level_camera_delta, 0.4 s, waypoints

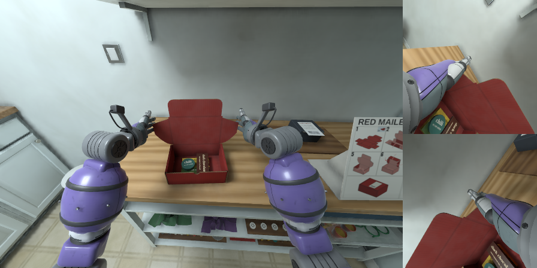R 83 283 422, -83 20 52, 55 37 74, 30, tips 58 103 74, 27 143 97, 4 153 102, -17 145 97. L -126 282 414, 80 20 57, 60 -37 -71, 28, tips 55 -104 75, 26 -140 101, 4 -153 102, -17 -145 97. Base. Head -3 39. Camera 501, 0 63 78, 100 0 0

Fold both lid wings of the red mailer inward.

R487500471500500500499t498500500i500500501m500500500r500500500 L513500473500500500501t500500500i501497496r500500500 B500500500 E500500
